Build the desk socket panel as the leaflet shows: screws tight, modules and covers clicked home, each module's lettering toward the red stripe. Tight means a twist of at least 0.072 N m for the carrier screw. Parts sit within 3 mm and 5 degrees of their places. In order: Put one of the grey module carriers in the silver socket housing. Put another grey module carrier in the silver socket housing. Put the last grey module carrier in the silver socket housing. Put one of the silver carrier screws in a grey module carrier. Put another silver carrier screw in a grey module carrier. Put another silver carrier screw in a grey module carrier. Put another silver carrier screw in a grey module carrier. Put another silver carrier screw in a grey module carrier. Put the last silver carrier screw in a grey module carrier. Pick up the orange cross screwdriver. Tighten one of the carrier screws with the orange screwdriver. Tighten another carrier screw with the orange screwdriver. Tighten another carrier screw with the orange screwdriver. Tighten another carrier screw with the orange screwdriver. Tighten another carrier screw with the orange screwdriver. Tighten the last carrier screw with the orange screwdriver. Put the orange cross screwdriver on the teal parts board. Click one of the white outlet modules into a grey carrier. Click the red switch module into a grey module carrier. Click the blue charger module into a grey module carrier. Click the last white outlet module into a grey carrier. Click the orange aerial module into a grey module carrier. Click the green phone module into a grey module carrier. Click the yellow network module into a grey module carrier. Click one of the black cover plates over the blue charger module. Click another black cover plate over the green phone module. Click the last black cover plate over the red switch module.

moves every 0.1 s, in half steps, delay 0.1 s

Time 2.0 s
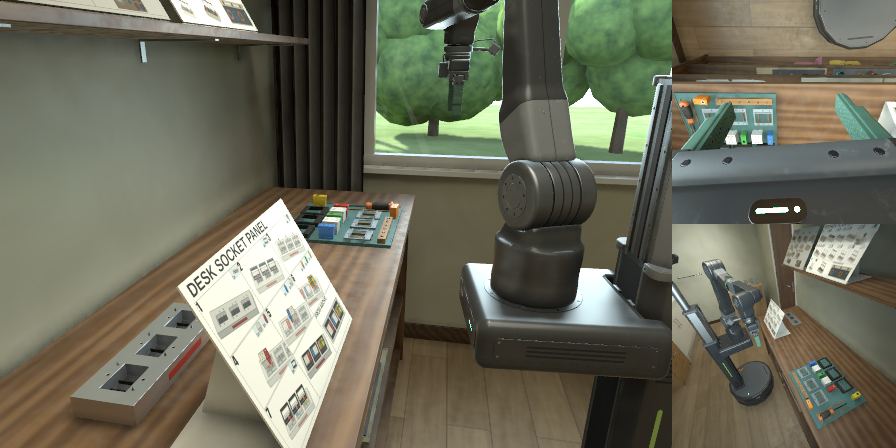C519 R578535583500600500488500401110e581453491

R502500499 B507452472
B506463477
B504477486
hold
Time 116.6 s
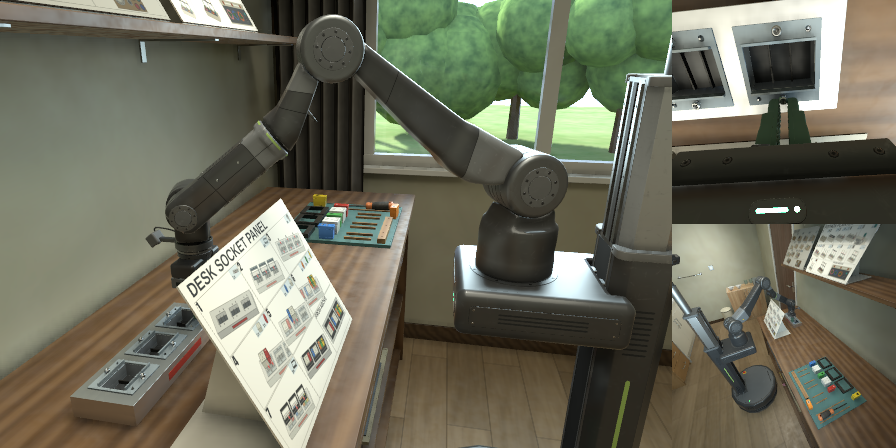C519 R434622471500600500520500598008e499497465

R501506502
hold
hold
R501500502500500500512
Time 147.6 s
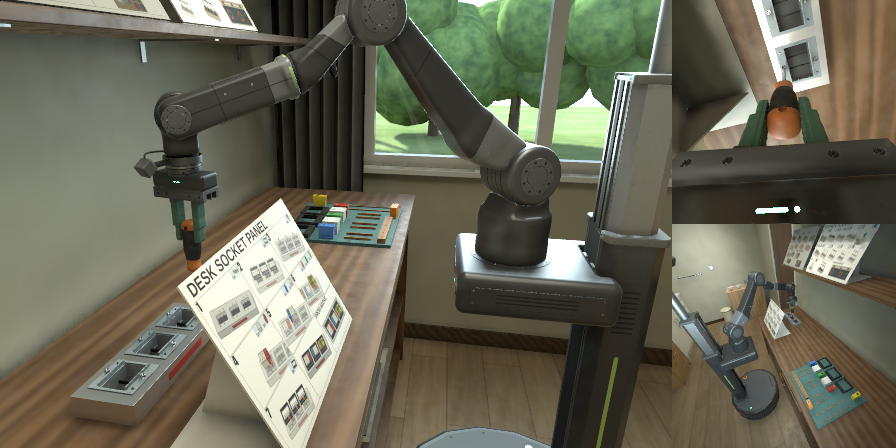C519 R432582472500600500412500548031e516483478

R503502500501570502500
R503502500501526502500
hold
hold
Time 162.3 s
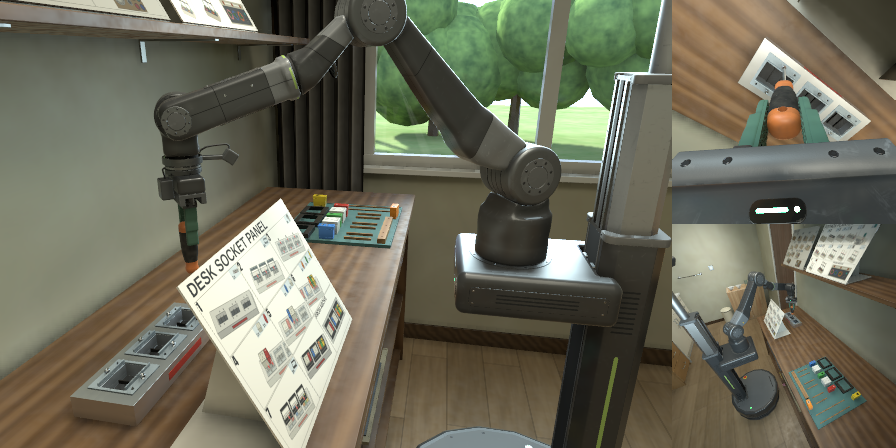C519 R432583472500600500541500409031e515483478

R503502500500522500500
hold
hold
R502502503500534500500
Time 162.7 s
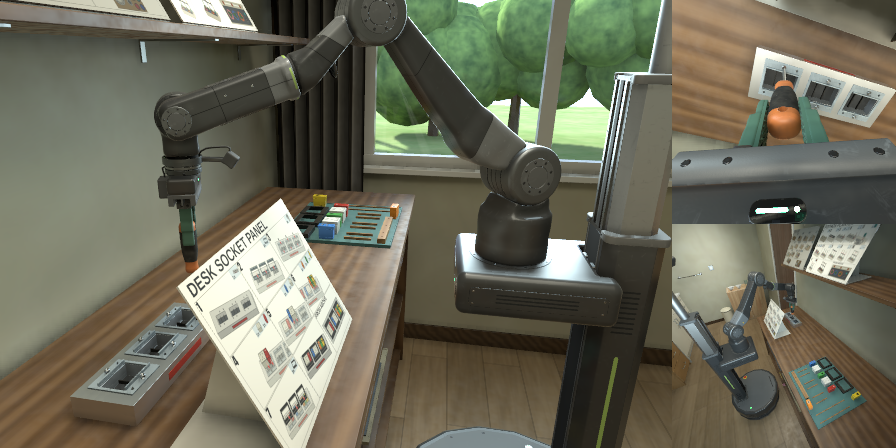C519 R432583472500600500517500401031e515483478

R502502503500568500500
R502502503500580500500
R504502502500576500500
R503502500500550500500
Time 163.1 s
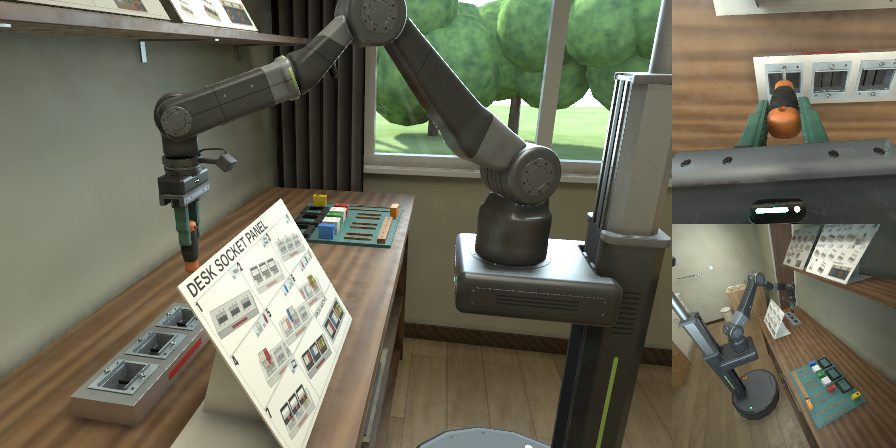C519 R432583472500600500477500403031e515483478

hold
hold
hold
R502502503500540500500
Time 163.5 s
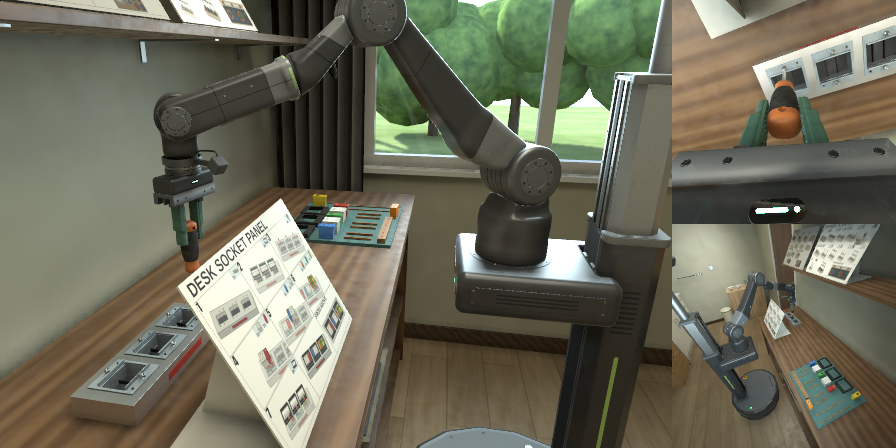C519 R432583472500600500457500410031e515484478

R502502503500572500500
R502502503500554500500
R504502502500522500500
hold
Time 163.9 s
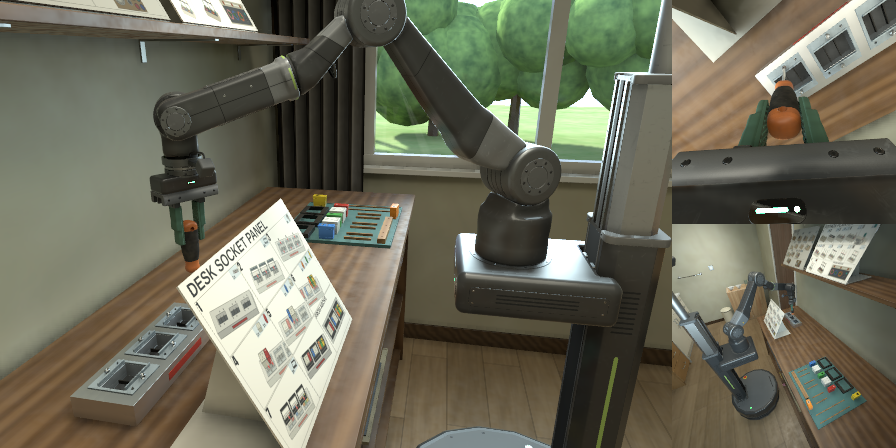C519 R432583472500600500431500428031e515484478

hold
R503502500500542500500
R504502502500574500500
R502502503500554500500
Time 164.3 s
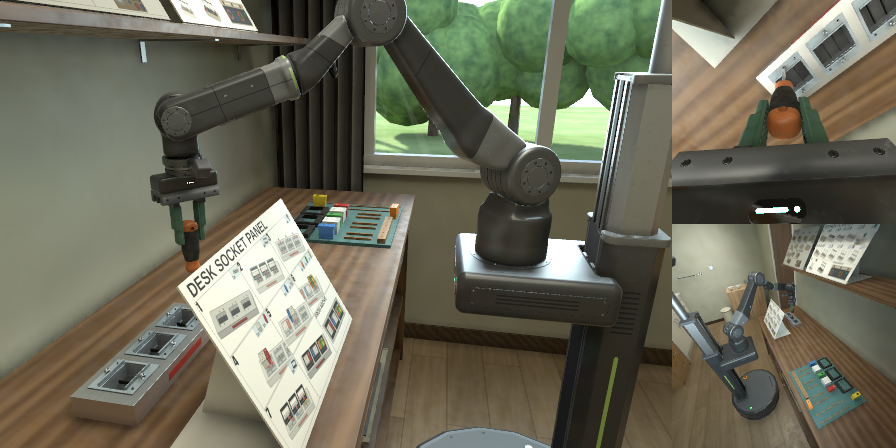C519 R432583472500600500421500438031e515483478

R502502503500522500500
hold
hold
R503498500500498500500
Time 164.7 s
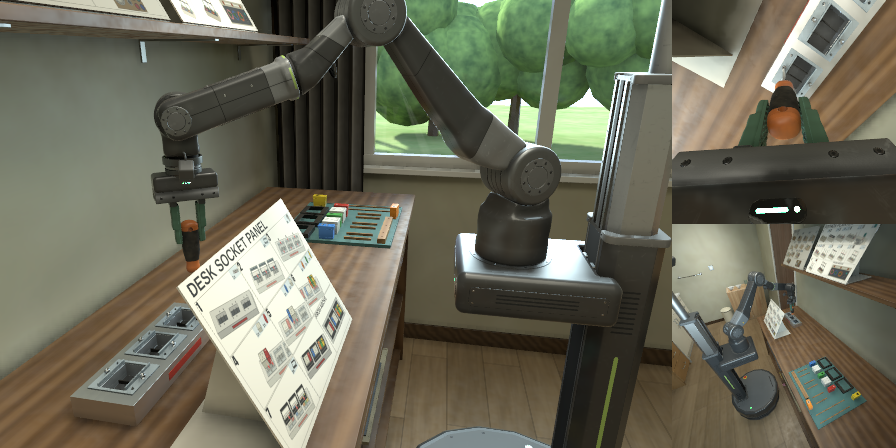C519 R432583472500600500410500457031e515483478

R503494500500492500500
R503482500500484500500
R503474500500472500500
R500482497500438500500
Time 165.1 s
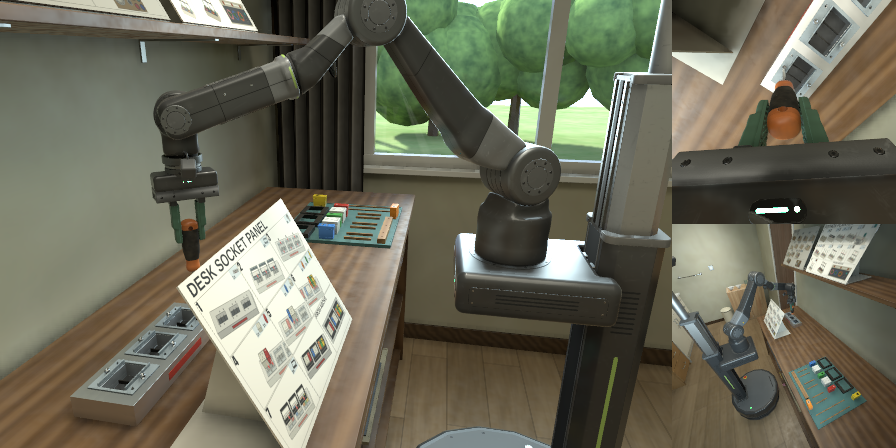C519 R432582472500600500413500451031e516483478

R498492491500404500500
R498498481500388500500
R498498474500384500500
R496498468500384500500
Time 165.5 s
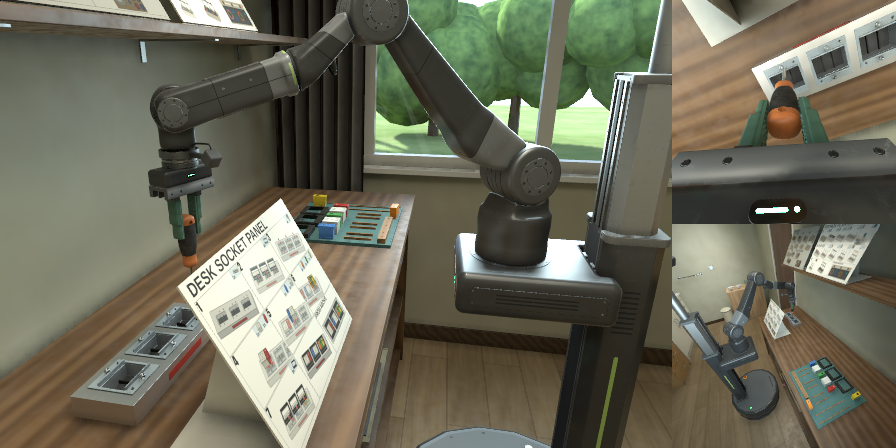C519 R431579469500600500459500409031e516483477

R494498462500384500500
R494498459498384501500
R496496458498386501500
R494498456500386500500
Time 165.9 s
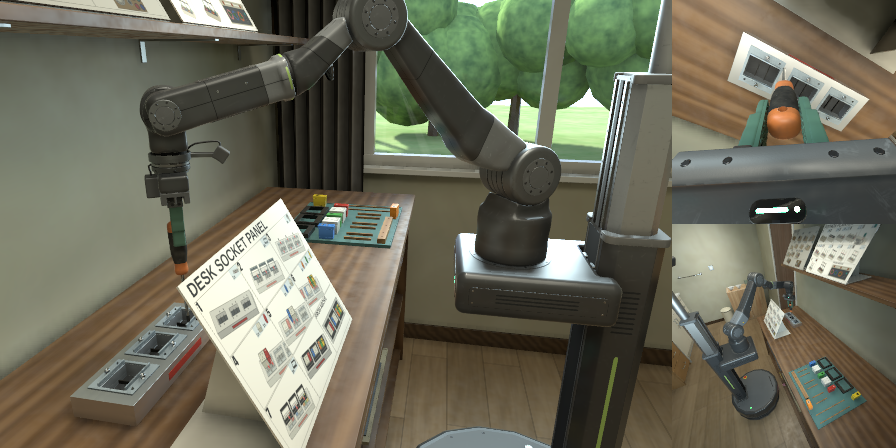C519 R430580461500600500545500410031e515485473

R494498459501384502500
R495498464500384500500
R497496470500384500500
R497498477498384501500
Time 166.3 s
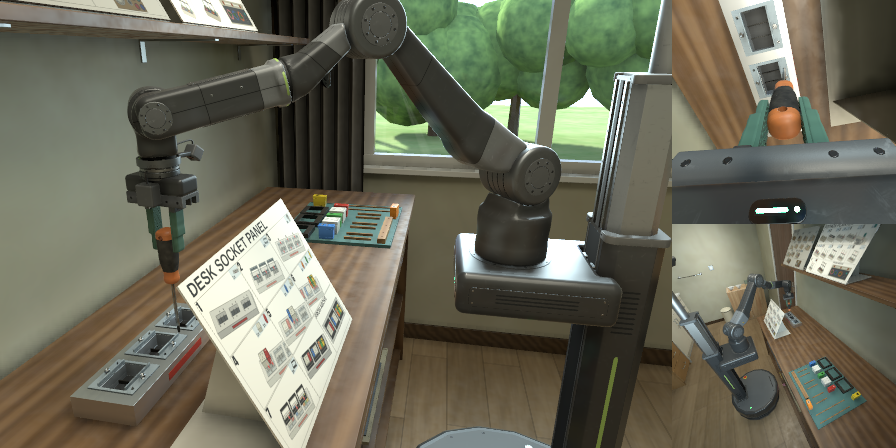C519 R428580451500600500599500488031e514490467

R499496483498384501500
R501498492500384500500
R502498499501392502500
R503498500500434500500
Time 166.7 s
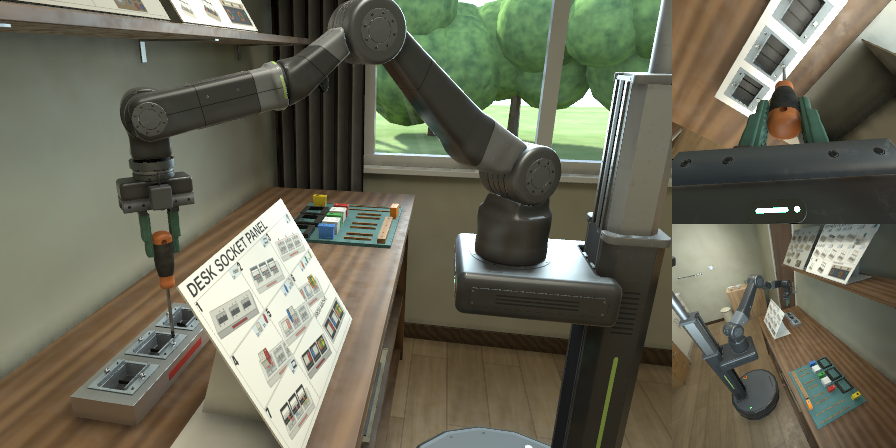C519 R427579448500600500580500561031e513490466

R504496502500476500500
hold
hold
hold
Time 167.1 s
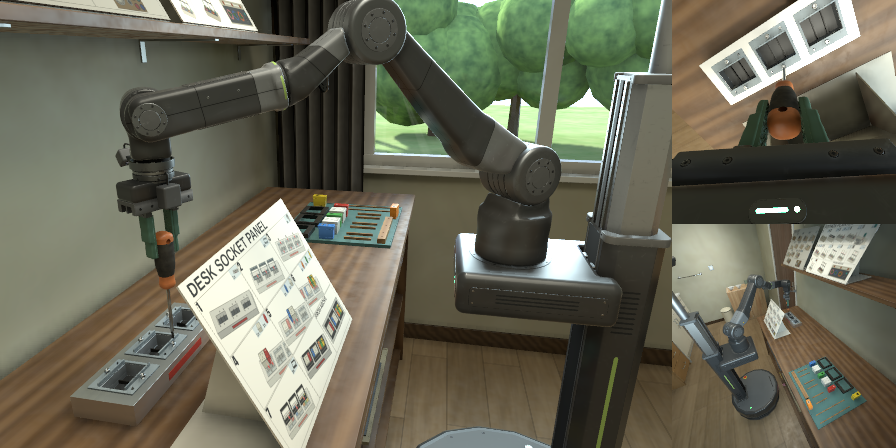C519 R427579448500600500558500582031e514490466

hold
R501504502
R500508500
R500510500
R503508500500508500500
R504506502500550500500
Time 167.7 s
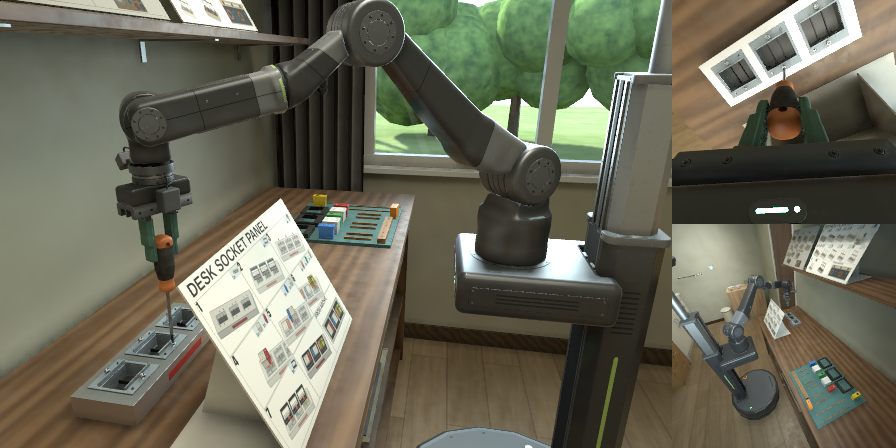C519 R427581447500600500558500582031e513491466

R502504503500594500500
R501504502500612500500
R501504502500616500500
R501504502500618500500
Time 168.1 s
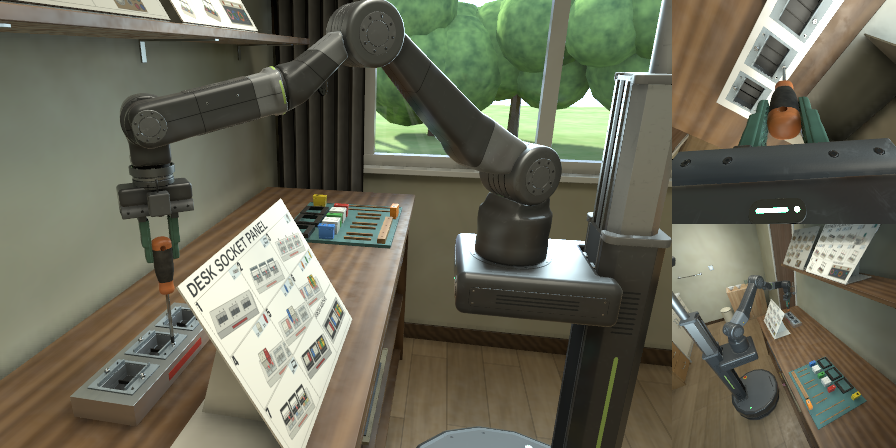C519 R427582447500600500597500526031e513492465

R502504503500618500500
R502504503500618500500
R502502503500618500500
R502502503500618500500
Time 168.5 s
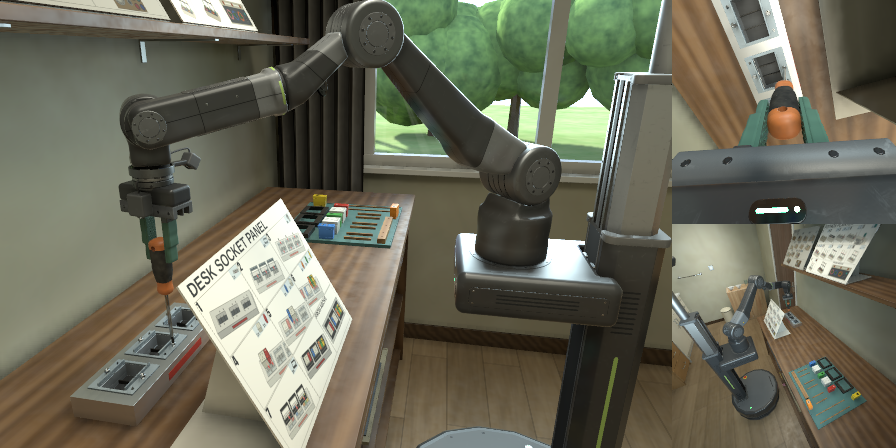C519 R427582447500600500587500450031e513492466

R502502503500618500500
R504502502500616500500
R504502502500616500500
R504502502500618500500
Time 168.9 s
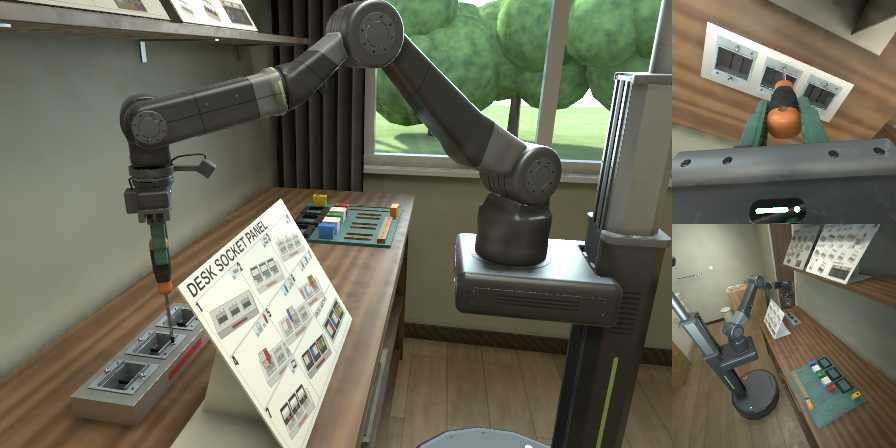C519 R427582448500600500516500401031e513492466

R504502502500618500500
R504502502500618500500
R504502502500616500500
R504502502498616501500
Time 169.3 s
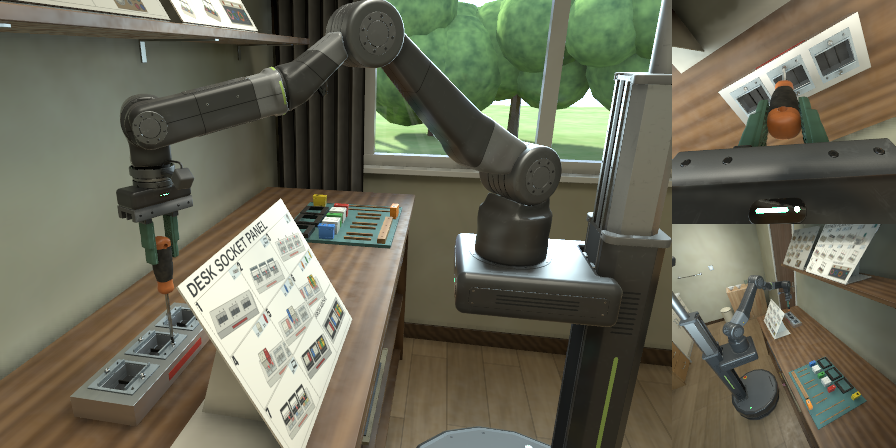C519 R427582448500600500426500433031e513492466

R504502502498618501500
R504502502500618500500
R503502500499618498500
R503502500500618500500
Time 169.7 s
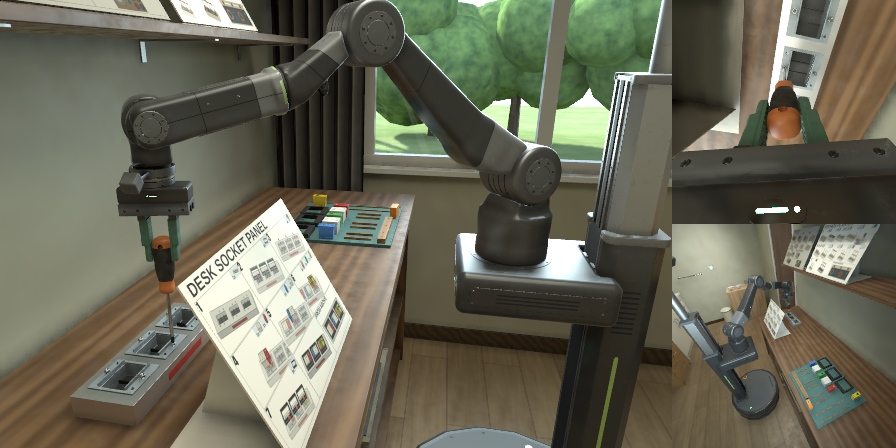C519 R427582448500600500400500504031e513491466

R503502500500608500500
R504502502498568501500
hold
R503502500500504500500
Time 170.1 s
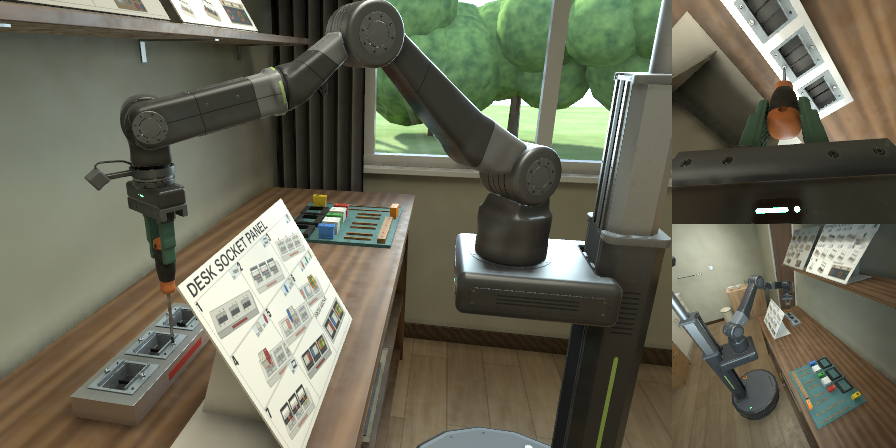C519 R427582448500600500428500570031e513491466

hold
hold
R502496503
R502490503500492500500
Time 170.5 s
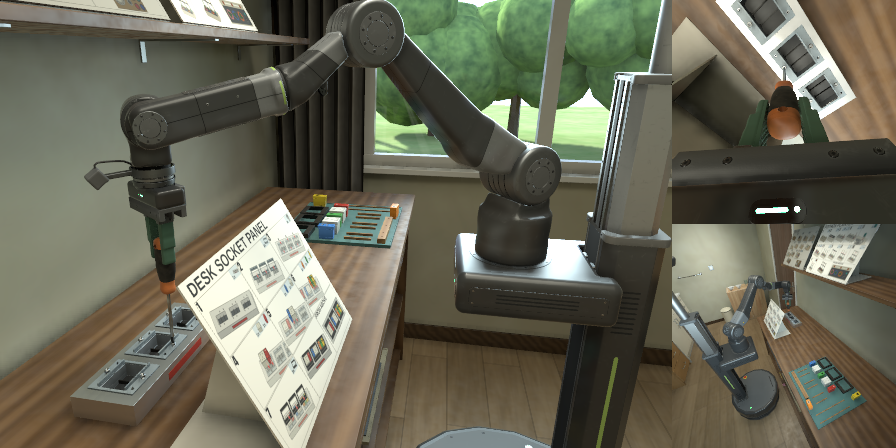C519 R427582448500600500430500571031e513492466

R502488503500450500500
R501492502500406500500
R501498502500388500500
R501498502500384500500
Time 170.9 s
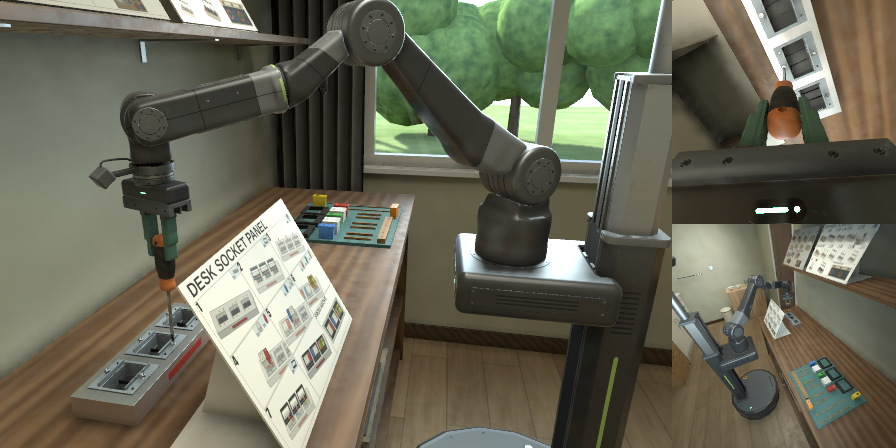C519 R427581448500600500405500531031e513491466

R503496500498384501500
R503496500498384501500
R501498502500384500500
R501498502502384499500
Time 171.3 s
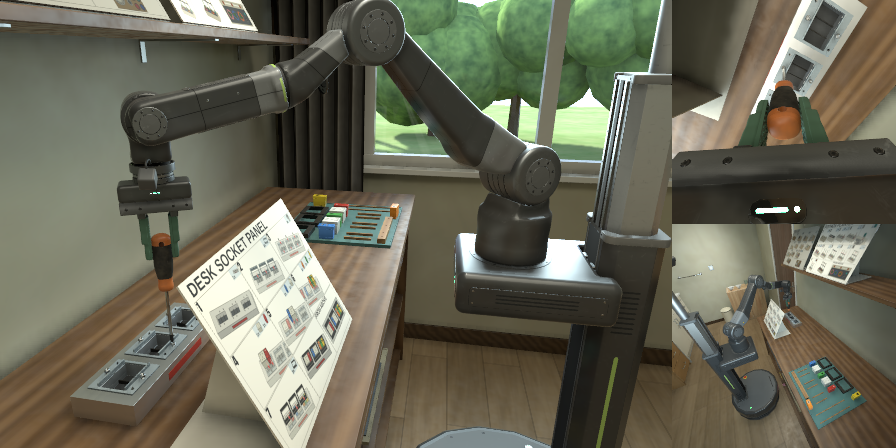C519 R427581448500600500416499446031e513491466

R501498502500382500500
R503498500500382500500
R503498500500384500500
R503498500500384500500
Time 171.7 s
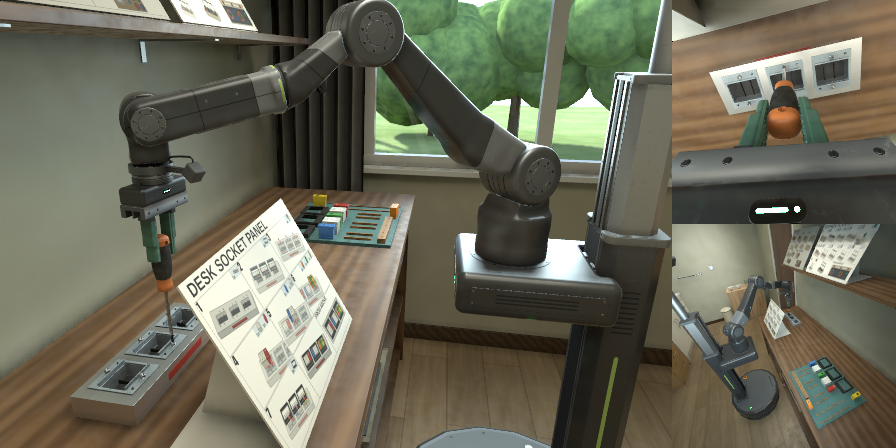C519 R427581448500600500489500401031e513491466

R503496500500384500500
R503496500500382500500
R503496500500382500500
R504498502500384500500
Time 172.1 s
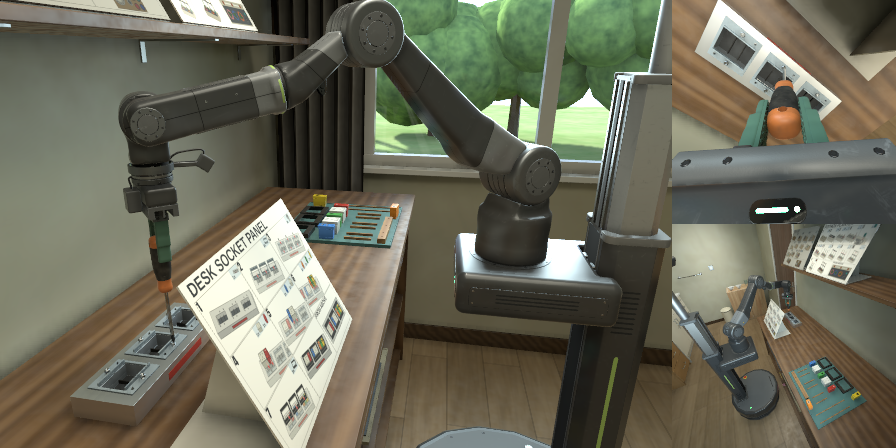C519 R427581447500600500562500421031e513492466

R504498502498384501500
R503498500498384501500
R502496503501384502500
R504498502501382502500
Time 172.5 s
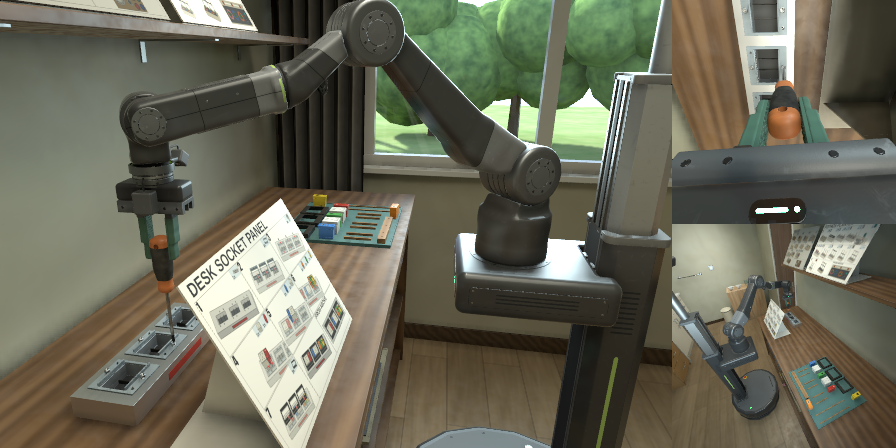C519 R427581447500600500600500498031e513491466

R504498502500382500500
R502498503500392500500
R501504502500432500500
R503510500500484500500
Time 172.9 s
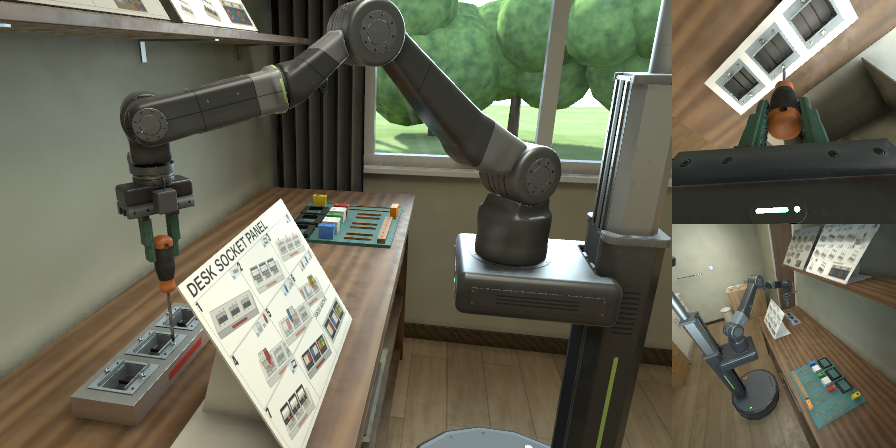C519 R427581448500600500566500575031e513491466

R503508500500546500500
R502504503500594500500
R501502502500614500500
R501502502500618500500
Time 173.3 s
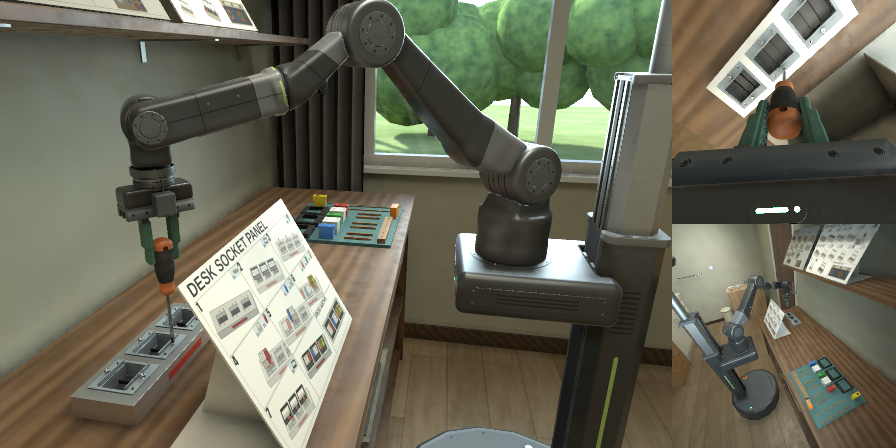C519 R427582447500600500583500556031e513492465

R503502500500618500500
R502502503500618500500
R502502503500620500500
R502502503500620500500
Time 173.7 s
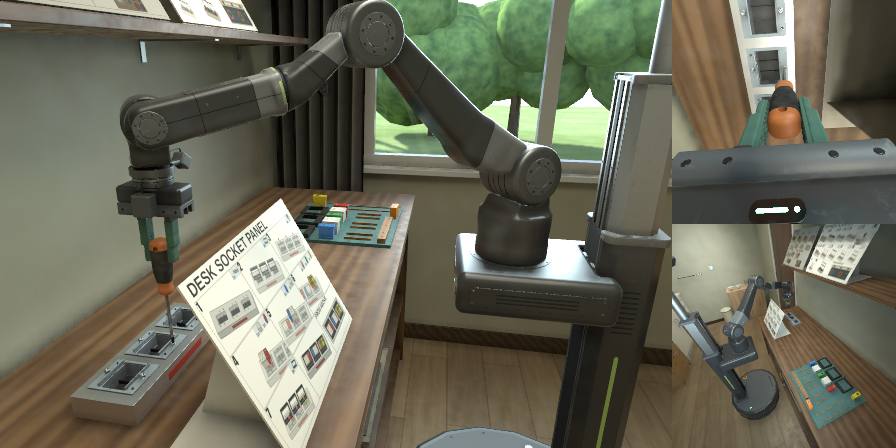C519 R427582447500600500596500471031e513492465

R502502503500618500500
R502502503500618500500
R502502503500620500500
R504502502500620500500
